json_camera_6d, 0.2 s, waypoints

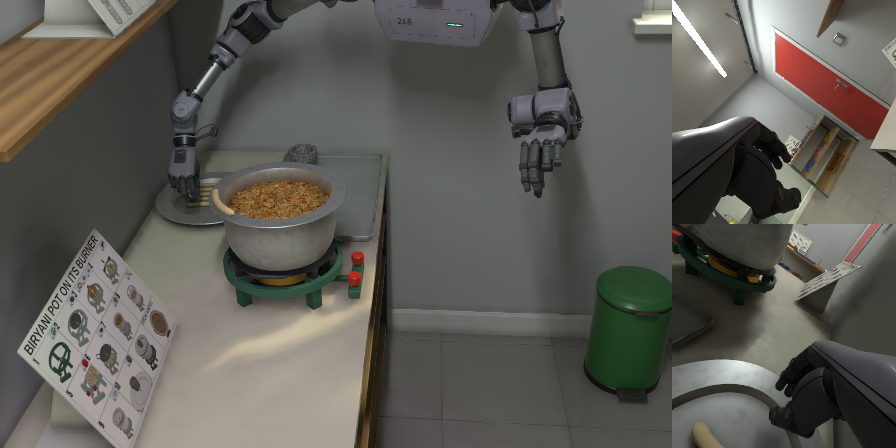R -398 -83 2224, 13 82 56, -12 57 -81, 21, tips 15 29 124, 22 65 126, 5 65 125, -11 40 66, -27 38 60. L 383 -70 1514, -5 98 -19, 48 19 86, 34, tips 15 -23 124, 23 -71 126, 5 -72 126, -11 -40 66, -27 -38 59. Base. Camera 1122, -4 -86 -51
{"right": {"position": [-0.398, -0.083, 2.224], "rotation": [0.985, -0.033, -0.171, -0.122, 0.571, -0.812], "gripper": 0.021, "thumb": [0.015, 0.029, 0.124], "index": [0.022, 0.065, 0.126], "middle": [0.005, 0.065, 0.125], "ring": [-0.011, 0.040, 0.066], "little": [-0.027, 0.038, 0.060]}, "left": {"position": [0.383, -0.070, 1.514], "rotation": [-0.875, 0.047, 0.482, 0.482, 0.188, 0.856], "gripper": 0.034, "thumb": [0.015, -0.023, 0.124], "index": [0.023, -0.071, 0.126], "middle": [0.005, -0.072, 0.126], "ring": [-0.011, -0.040, 0.066], "little": [-0.027, -0.038, 0.059]}, "base": [0.000, 0.000, 0.000]}

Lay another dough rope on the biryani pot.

{"right": {"position": [-0.395, -0.093, 2.268], "rotation": [0.991, 0.003, -0.134, -0.115, 0.530, -0.840], "gripper": 0.021, "thumb": [0.015, 0.029, 0.124], "index": [0.022, 0.065, 0.125], "middle": [0.005, 0.065, 0.125], "ring": [-0.011, 0.040, 0.067], "little": [-0.027, 0.038, 0.060]}, "left": {"position": [0.383, -0.070, 1.514], "rotation": [-0.875, 0.049, 0.481, 0.481, 0.188, 0.856], "gripper": 0.034, "thumb": [0.015, -0.023, 0.124], "index": [0.023, -0.072, 0.126], "middle": [0.005, -0.071, 0.126], "ring": [-0.011, -0.040, 0.066], "little": [-0.027, -0.038, 0.059]}, "base": [0.000, 0.000, 0.000]}
